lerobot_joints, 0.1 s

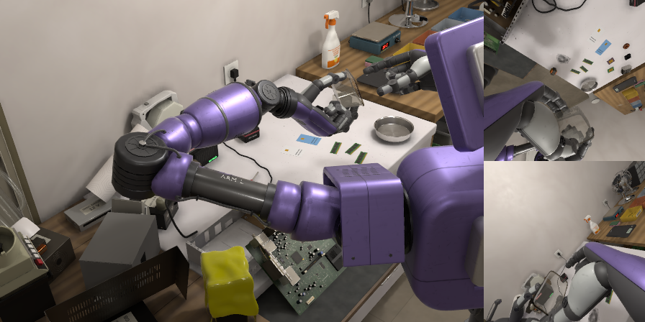R joints 82 29 -65 121 -135 54 -50, 680 153 389, -2 96 -29, 99 -1 -13, 109, tips 26 -10 218, 26 173 219, 11 76 130, -17 70 116, -37 68 105. L joints -21 107 28 128 149 -27 144, 664 255 356, 55 -82 18, 12 29 95, 76, tips 27 -27 218, 42 -128 219, 11 -130 220, -17 -74 98, -39 -73 89. Torso joints 436. Camera -894 619 1236, 82 -2 -58, -6 -100 -5
{"right_j1.pos": 82.2, "right_j2.pos": 28.6, "right_j3.pos": -64.5, "right_j4.pos": 121.1, "right_j5.pos": -134.7, "right_j6.pos": 54.4, "right_j7.pos": -50.1, "right_grip.pos": 65, "right_thumb_x.pos": 26.3, "right_thumb_y.pos": -10.2, "right_thumb_z.pos": 217.7, "right_index_x.pos": 26.0, "right_index_y.pos": 173.3, "right_index_z.pos": 219.2, "right_middle_x.pos": 10.6, "right_middle_y.pos": 76.1, "right_middle_z.pos": 130.1, "right_ring_x.pos": -17.1, "right_ring_y.pos": 70.0, "right_ring_z.pos": 115.9, "right_little_x.pos": -37.1, "right_little_y.pos": 68.3, "right_little_z.pos": 104.7, "left_j1.pos": -20.7, "left_j2.pos": 106.7, "left_j3.pos": 28.1, "left_j4.pos": 128.3, "left_j5.pos": 149.5, "left_j6.pos": -27.3, "left_j7.pos": 144.3, "left_grip.pos": 45, "left_thumb_x.pos": 26.6, "left_thumb_y.pos": -27.3, "left_thumb_z.pos": 217.7, "left_index_x.pos": 41.6, "left_index_y.pos": -128.1, "left_index_z.pos": 219.4, "left_middle_x.pos": 10.7, "left_middle_y.pos": -130.2, "left_middle_z.pos": 219.8, "left_ring_x.pos": -17.2, "left_ring_y.pos": -74.3, "left_ring_z.pos": 98.1, "left_little_x.pos": -38.6, "left_little_y.pos": -73.1, "left_little_z.pos": 89.2, "t1.pos": 436.2}

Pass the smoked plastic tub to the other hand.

{"right_j1.pos": 83.4, "right_j2.pos": 25.8, "right_j3.pos": -65.5, "right_j4.pos": 119.0, "right_j5.pos": -133.9, "right_j6.pos": 55.8, "right_j7.pos": -50.5, "right_grip.pos": 62, "right_thumb_x.pos": 26.3, "right_thumb_y.pos": -9.2, "right_thumb_z.pos": 217.7, "right_index_x.pos": 26.0, "right_index_y.pos": 171.3, "right_index_z.pos": 219.2, "right_middle_x.pos": 11.6, "right_middle_y.pos": 76.1, "right_middle_z.pos": 130.1, "right_ring_x.pos": -17.1, "right_ring_y.pos": 70.0, "right_ring_z.pos": 114.9, "right_little_x.pos": -37.1, "right_little_y.pos": 68.3, "right_little_z.pos": 103.7, "left_j1.pos": -20.6, "left_j2.pos": 106.7, "left_j3.pos": 28.1, "left_j4.pos": 128.3, "left_j5.pos": 149.4, "left_j6.pos": -27.2, "left_j7.pos": 144.4, "left_grip.pos": 36, "left_thumb_x.pos": 26.5, "left_thumb_y.pos": -36.4, "left_thumb_z.pos": 216.7, "left_index_x.pos": 41.3, "left_index_y.pos": -124.1, "left_index_z.pos": 218.8, "left_middle_x.pos": 10.5, "left_middle_y.pos": -124.2, "left_middle_z.pos": 218.5, "left_ring_x.pos": -17.4, "left_ring_y.pos": -74.7, "left_ring_z.pos": 97.6, "left_little_x.pos": -37.6, "left_little_y.pos": -72.4, "left_little_z.pos": 89.3, "t1.pos": 436.2}
